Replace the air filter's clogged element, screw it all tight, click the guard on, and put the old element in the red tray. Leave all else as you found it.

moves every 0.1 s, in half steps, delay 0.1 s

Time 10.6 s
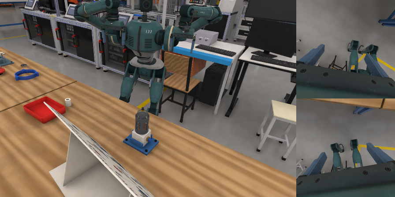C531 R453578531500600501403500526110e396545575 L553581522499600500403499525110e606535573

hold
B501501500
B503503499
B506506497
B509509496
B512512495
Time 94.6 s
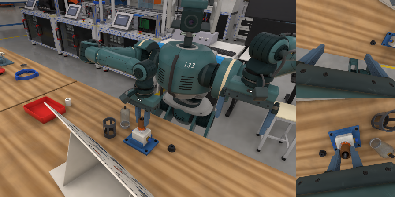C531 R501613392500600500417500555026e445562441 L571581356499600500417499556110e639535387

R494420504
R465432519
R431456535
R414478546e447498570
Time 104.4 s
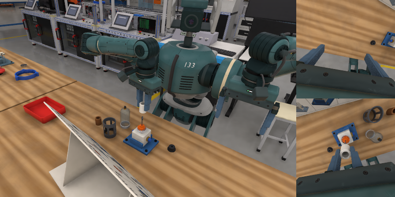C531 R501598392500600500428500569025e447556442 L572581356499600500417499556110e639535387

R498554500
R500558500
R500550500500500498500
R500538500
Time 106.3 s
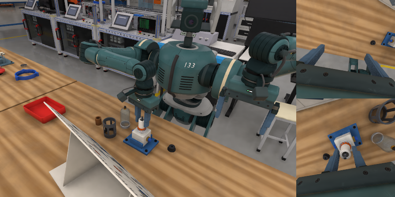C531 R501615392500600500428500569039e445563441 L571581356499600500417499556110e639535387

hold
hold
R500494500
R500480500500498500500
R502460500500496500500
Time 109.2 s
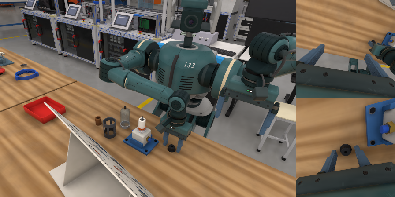C531 R532637384500600499417500556048e468574423 L571581356499600500417499556110e639535387

R500500500502500500460
R500500500502500500460
R500500500500500500460
R500500500500500500461
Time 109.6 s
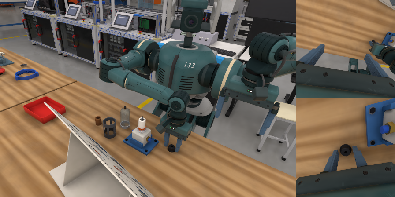C531 R532637384500600500417500556034e468574422 L571581356499600500417499556110e639535387

hold
hold
hold
hold
R500480500498496500500
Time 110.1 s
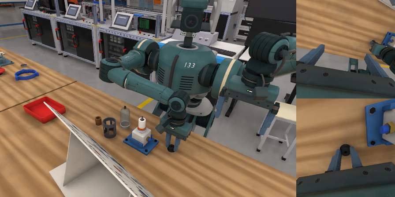C531 R532637384500600500417500556024e468574422 L571581356499600500417499556110e639535387

R500456500498490500500
R498430500500478500500
R496414502502464500500e501452508
R492402501500452502500e497452512
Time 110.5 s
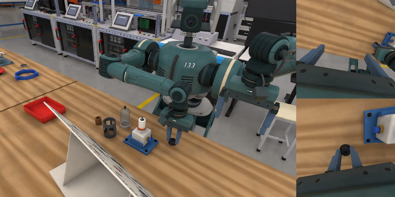C531 R532623384500600500409500541024e468567424 L571581356499600500417499556110e639535387

R486398503500446502500e495456514
R473402506500440500500
R461410509500436500500
R437436515500436502500
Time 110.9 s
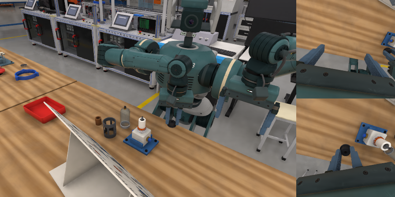C531 R526602385501600499400501498024e465558428 L572581356499600500417499556110e639535387

R418468522500438502500
R410498524502446500500
R414514522502454502500
R433516517500466502500
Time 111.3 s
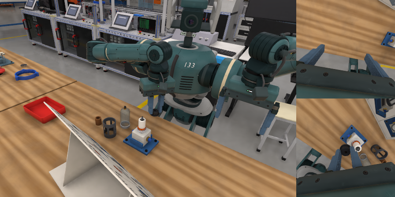C531 R508599390500600500409500458024e451561436 L571581356499600500417499556110e639535387

R453512513500478500500
R475506506500488500500
hold
R500500500
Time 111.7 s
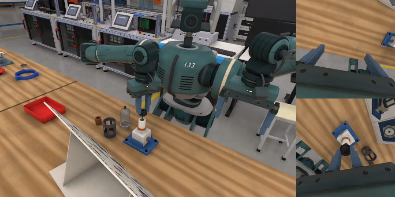C531 R501601392500600500415500448024e446564439 L572581356499600500417499556110e639535387

hold
R500502500
R502512498
R502522498
R502522498
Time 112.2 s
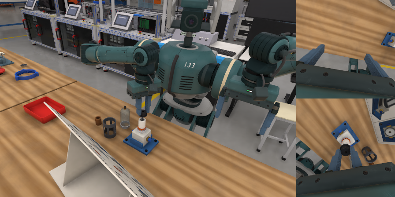C531 R502603392500600500414500448024e446565439 L571581356499600500417499556110e639535387

R500518498
R502518500
R502516500
R502508500
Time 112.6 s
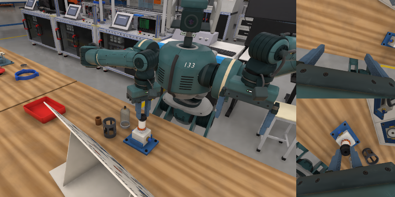C531 R501606392500600500414500448024e445567439 L571581356499600500417499556110e639535387

hold
hold
R504506500500530500500
R502506500500564500500
R502506500502590500500e502482504
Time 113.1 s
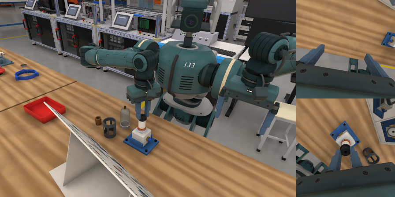C531 R501606391500600499407500462024e445566439 L571581356499600500417499556110e639535387

R502506500502606498500
R502506500500612498500
R502506500500614498500
R500506500500616498500
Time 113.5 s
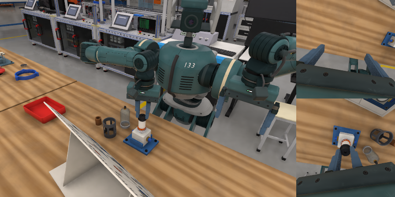C531 R501606391500600500407500538024e446562440 L572581356499600500417499556110e639535387

R500506500500614498500
R500506500500614498500e502480506
R500506500500614498500
R500506502500616500500
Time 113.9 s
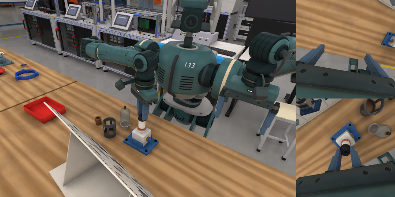C531 R501606391500600500468500595024e446558442 L572580356499600500417499556110e639535387

R500506502500616500500
R500508502500614500500e503476508
R500508504500614500500e505472510
R500508504500614500500
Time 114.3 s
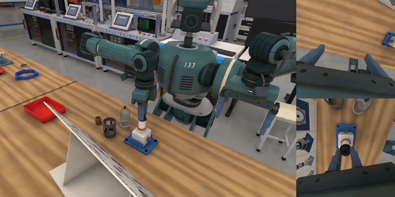C531 R501606391500600500550500587024e447552443 L572580356499600500417499556110e639535387

R500508504500614500500
R500508504502614500500
R502508504502616500500
R502508504502616500500
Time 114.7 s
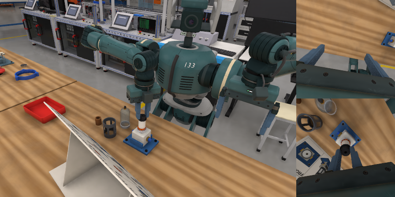C531 R501606391500600500598500520024e449547445 L572581356499600500417499556110e639535387

R502508504502614498500e513470509
R502508504502614498500
R502508504502614500500
R502508504502614500500
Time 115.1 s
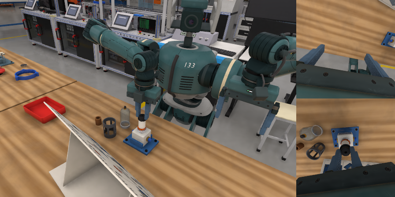C531 R501606391500600500579500439024e452541447 L572581356499600500417499556110e639535387

R502508504502616498500
R502510504502616498500
R502510504502612500500
R502510502502598500500
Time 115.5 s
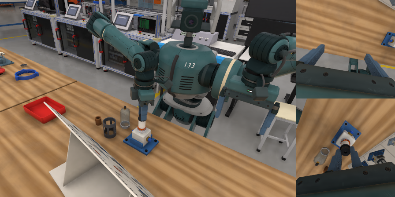C531 R501606391500600499506499400024e456534449 L571580356499600500417499556110e639535387

R502510502502578500500e524474506
R502510502502546500500
hold
hold
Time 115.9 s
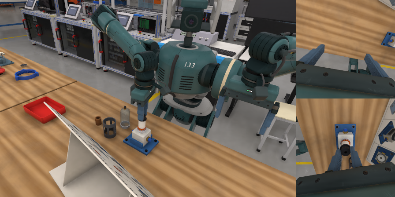C531 R501606391500600500461500408024e459531450 L572580356499600500417499556110e639535387

R500500500500500500500
hold
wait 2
R500500500500500500515
R500500500500500500513
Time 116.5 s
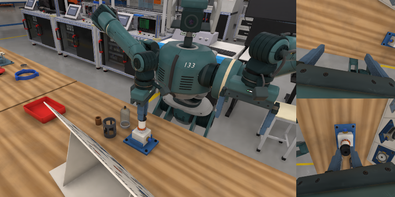C531 R501606391500600500460500408024e459531450 L572580356499600500417499556110e639535387

hold
hold
R500500500500498500500
R500504500500476500500
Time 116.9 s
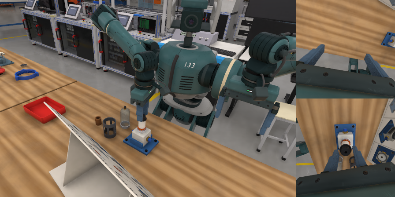C531 R501606391500600500461500408037e459531450 L571580356499600500417499556110e639535387

R502508502500446500500
R502506502500418500500
R500502500500400500500
R500500500500392500500
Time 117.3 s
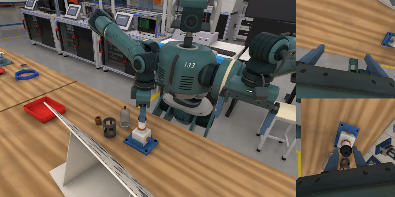C531 R502607392500600500516500401037e455536448 L571580356499600500417499556110e639535387

R500498500500390500500
R500498500500390500500
R500500500500390500500
R500500500500390500500e489524491
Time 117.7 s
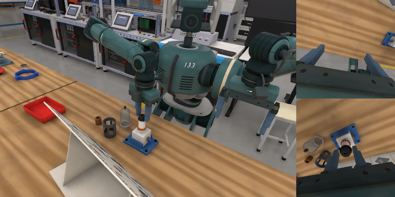C531 R502607392500600500584500445037e451543446 L571580356499600500417499556110e639535387

R500500500500390500500
R500498500500390500500
R500500500500390500500
R500500500500390500500
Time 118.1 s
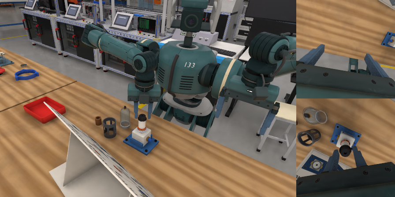C531 R501607392500600500597500524037e448549444 L571581356499600500417499556110e639535387

R500498500500390500500
R500498500500390500500e496518494
R500500500500390500500
R500500500500388500500
